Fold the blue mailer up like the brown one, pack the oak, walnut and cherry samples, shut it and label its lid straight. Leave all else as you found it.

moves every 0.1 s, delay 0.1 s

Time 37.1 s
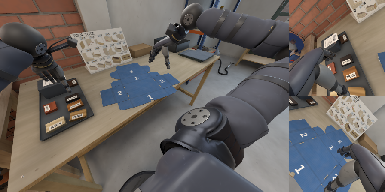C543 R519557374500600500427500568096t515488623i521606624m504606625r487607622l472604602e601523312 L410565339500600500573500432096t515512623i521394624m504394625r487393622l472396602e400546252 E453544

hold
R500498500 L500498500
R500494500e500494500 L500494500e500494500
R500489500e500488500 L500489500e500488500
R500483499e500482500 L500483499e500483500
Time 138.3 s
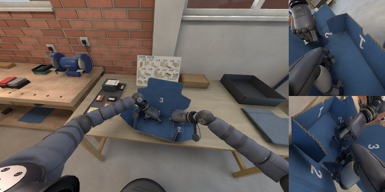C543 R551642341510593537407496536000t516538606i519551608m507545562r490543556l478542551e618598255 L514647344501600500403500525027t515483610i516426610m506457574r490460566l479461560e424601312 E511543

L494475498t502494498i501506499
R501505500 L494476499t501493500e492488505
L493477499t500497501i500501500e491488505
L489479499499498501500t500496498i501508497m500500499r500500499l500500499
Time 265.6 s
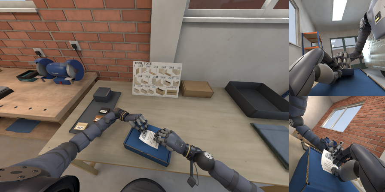C543 R517632305433561542448421532005t516540622i521560625m504560625r487560621l473563609e616610223 L498627316563541434442581495000t516460624i521450625m504448625r487447621l473451610e411619286 E511543

Rt499490503
Rt499488503
Rt499486503
Rt499485504
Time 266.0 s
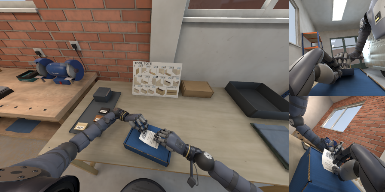C543 R516632305433561542448421532005t516541622i521560625m504560625r487560621l473563609e616610223 L498627316563541434442581495000t516460624i521450625m504448625r487447621l473451610e411619286 E511543

Rt499483504 Lt502495499i499505498m500501500
Rt499482504 Lt501498500i500502500
Rt499481504 Lt500501500i500499500m500499500r500499500l500499500
Rt499480504 Lt500502500i500498500m500498500r500497500l500497500
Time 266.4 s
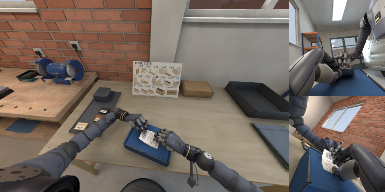C543 R516631305433561542448421532006t515540623i521560625m504560625r487560621l473563609e617610223 L498627316563541434442581495000t516460624i521449626m504447625r487447621l473451610e412619286 E511543

Rt499479504 Lt500504500i500497500m500496500r500496500l500496500
Rt499478504 Lt500505500i500495500m500495500r500495500l500495500
Rt499477503 Lt500508500i500491500m500494500r500495501l500490500
Rt499477503 Lt500508500r500496501
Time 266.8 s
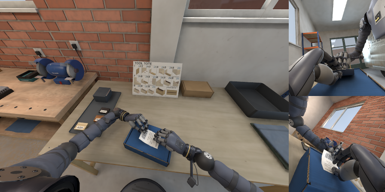C543 R516631305433561542448421532007t515538623i521560625m504560625r487560621l473563609e617610223 L498627316563541434442581495004t515464624i521446625m504443625r487442621l473446610e412619286 E511543

Rt499476503 Lt501508501l500494500
Rt499475503 Ll499496500
R501506501t499474503 L499500501t502504501r500499500
Rt499473503 L497499502
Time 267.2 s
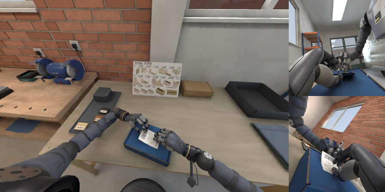C543 R516631305433561542448421532008t515537623i521560625m504560625r487560621l473563609e617610223 L498627316563541434442581495017t514471624i521439625m504440625r487439622l473438610e412619286 E511543

L495498504
Rt499473503 L493497505t502500500
Rt499472503 L491498506t502499500e499499501
Rt498472503 L489499508t502497500e499498501
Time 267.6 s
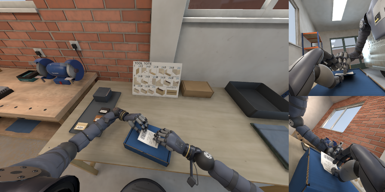C543 R516631305433561542448421532009t516536623i521560625m504560625r487560621l473563609e616610223 L497627317563541434442581495019t515473625i521439625m504440625r487439622l472437610e411619286 E511543

Rt498471503 L486499509501500501500t502497500e496497502
Rt497471503 L481495512504498501500t501497500
L478492513507495500500t501497499
Rt496471502 L483491509510492500500
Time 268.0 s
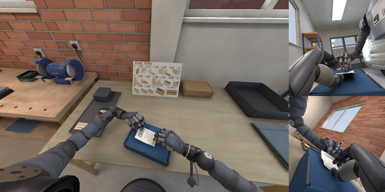C543 R516630305433561542448421532011t517535624i521560625m504560625r487560621l473563609e617609223 L490626321564544437442581497016t516470625i521439625m504440625r487439622l472437610e407616286 E511543

Rt496471502 L491493503512491500500
Rt496471502 L497494500514491500500
Rt496471502 L498495500514490500500t499500500
L498495500513490500500
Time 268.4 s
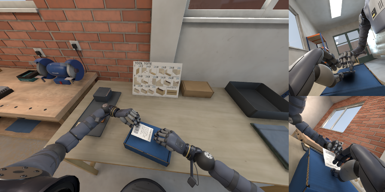C543 R516630305433561542448421532011t516534624i521560625m504560625r487560621l473563609e617609224 L487623322572554456442581504014t516469624i521439625m504440625r487439622l472437610e399614280 E511543

Rt495470501 L498495499513490500500
L499495499513490500500t499500500
Rt495471501 L499496500513491501500
L500497500508494500500t499500501
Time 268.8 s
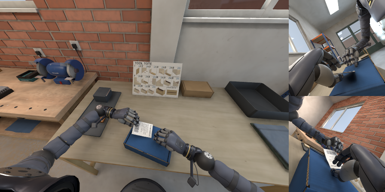C543 R516630305433561542448421532012t516534624i521560625m504560625r487560621l473563609e617609224 L486621323576561478440579511014t515469624i521439625m504440625r487439622l472437610e393613273 E511543

L500499501
hold
hold
Lt500501500
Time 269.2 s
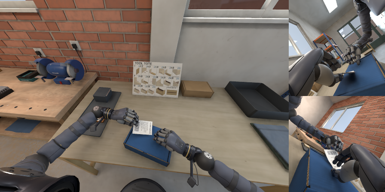C543 R516630305433561542448421532012t516534624i521560625m504560625r487560621l473563609e617609224 L486620323577561484440579513014t515469625i521439625m504440625r487439622l472437610e393613272 E511543

hold
Rt495472502 L501501501t500501499
L502501502
hold
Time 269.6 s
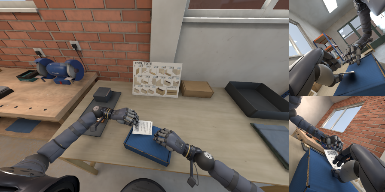C543 R516630305433561542448421532012t515534624i521560625m504560625r487560621l473563609e617609224 L486621323577561484440579513015t515470624i521439625m504440625r487439622l472437610e393613272 E511543

hold
hold
hold
hold
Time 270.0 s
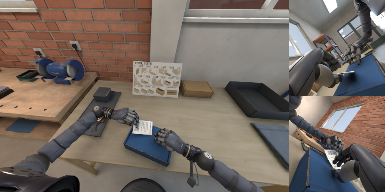C543 R516630305433561542448421532012t515534624i521560625m504560625r487560621l473563609e617609224 L486621323577561484440579513015t515470624i521439625m504440625r487439622l472437610e393613272 E511543

hold
Lt501499500
hold
Rt495473502
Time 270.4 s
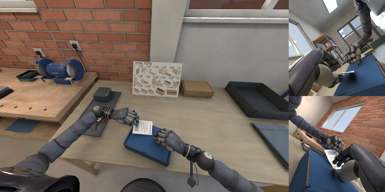C543 R516630305433561542448421532012t515534624i521560625m504560625r487560621l473563609e617609224 L486621323577561484440579513015t515470624i521439625m504440625r487439622l472437610e393613272 E511543

Lt500500501
hold
hold
hold
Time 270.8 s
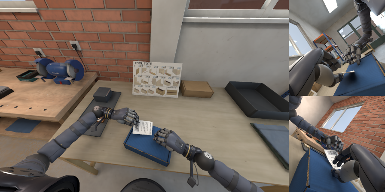C543 R516630305433561542448421532012t515534624i521560625m504560625r487560621l473563609e617609224 L486621323577561484440579513015t515469625i521439625m504440625r487439622l472437610e393613272 E511543

Rt494473503
R503505502 Lt500493500i500505500m500504501r500505500l500506500
R507491501 Lm500504500
R515478498 L500498501t500493499i500506500m500505500r500505500l500506500
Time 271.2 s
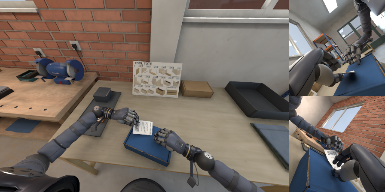C543 R516629305433561542448421532014t515532626i521560625m504560625r487560621l473563609e618608224 L486621323577561484440579513010t515467625i521441626m504441626r487441622l472439610e393613272 E511543

R526477493t496480500 L501488500t500493500i500506500m500506500r500505500l500506500
R534482488t500497499 L504480498498502500500t500494500i500506500r500505500
R538486485t504518499 L508482496493505498500t500498500i500504500m500503500r500505500l500504500
R535490487t505523498 L512489496489508497500t500496497i499503498m500500499r500505500l501503499
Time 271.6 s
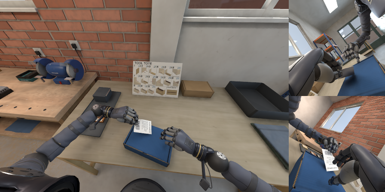C543 R528621301433562542448421533035t510511627i521560625m504560625r487560621l473563609e626596215 L487615322577561481441579512000t515460625i521447626m504447626r487447622l472446610e392611275 E511543

R521494493t504519498 L514495496487510496500t501490495i499505497m500501498
L515498496487510496500t501486494i499506497
R500500500 L515501495487510496500m501502498
L515501494487510496500m501503499l499501500
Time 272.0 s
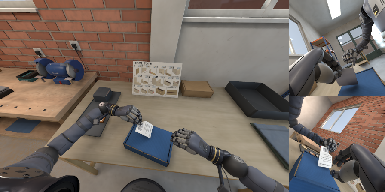C543 R535618298433562542448421532013t515532625i521560625m504560625r487560621l473563609e627592210 L493612319576551459446584505000t515458623i521447625m504447625r487451622l473449609e400615281 E511543

L515501494487510497500t501489496i500507497e524510509
L515500494487510497500t501490496
L515501495487510496500m500504498
R500501500 L514501495488509496500
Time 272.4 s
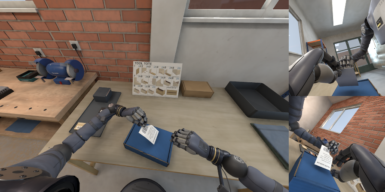C543 R535619298433561542448421532013t515533625i521560625m504560625r487560621l473563609e627592210 L499612316570537439451587496000t515457623i521448625m504447625r487451622l472450609e410619284 E511543

L509500497493505498500
R500500500
hold
hold
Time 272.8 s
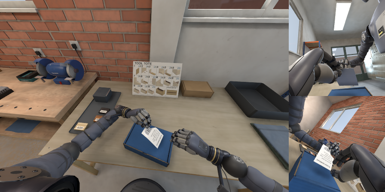C543 R535619298433561542448421532013t515533625i521560625m504560625r487560621l473563609e627592210 L502612315567529432453588491000t515457623i522448625m504447624r487451622l472450609e414620285 E511543

hold
hold
L499500499
hold
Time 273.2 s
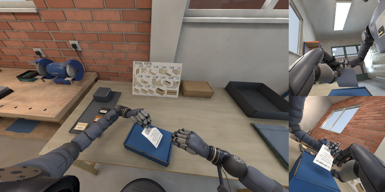C543 R535619298433561542448421532013t515533625i521560625m504560625r487560621l473563609e627592210 L502612315567529432453588491000t515457623i522448625m504447624r487451622l472450609e413620285 E511543

hold
hold
L498503500499496500500
L497505499499492501500
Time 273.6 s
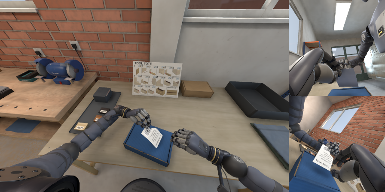C543 R535619298433561542448421532013t515533625i521560625m504560625r487560621l473563609e627592210 L502613315569529433453588490000t515457623i522448625m504447624r487451622l472450609e412620284 E511543

L496506499499491501500
L496507499499491501500
L498510500500494502500t502491497i499508497m500503499
L499513500501498503500
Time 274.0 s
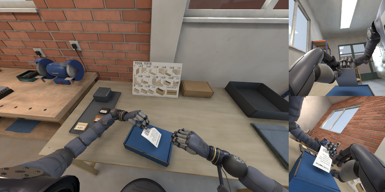C543 R536619298433562542448421532013t515533625i521560625m504560625r487560621l473563609e627592211 L501616315576530442453586483000t515457623i522448625m504447624r487451622l472450609e408621279 E511543

L498515502502500506500
L496515502503500508500
L495514502504500509500
L495513502504500509500
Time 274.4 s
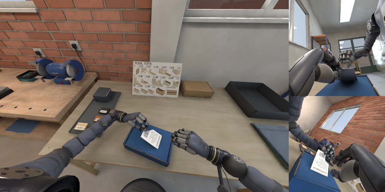C543 R535619298433562542448421532013t515533625i521560625m504560625r487560621l473563609e627592210 L499623315572540443444582487000t515458623i522448625m504448625r487451622l472450609e406619280 E511543

L495513502504500509500
L495513502503500508500
L497508501502500505500
L499506500501500503500m500506497r500501500
